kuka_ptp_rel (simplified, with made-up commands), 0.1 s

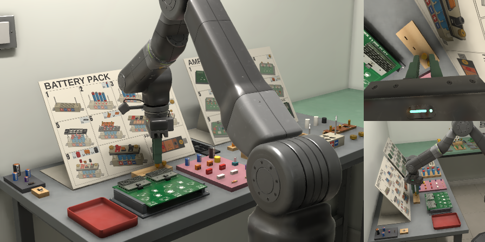R joints 22 56 64 0 59 -70, 609 -287 35, 0 0 -100, 75 -66 0, 20. Torso joints 434. Base. Camera -312 769 529, 60 -76 -27, -79 -62 -1

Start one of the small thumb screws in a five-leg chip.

PTP_REL {A1 -0.02, A2 0.42, A3 -0.07, A4 0.00, A5 -0.34, A6 0.03}
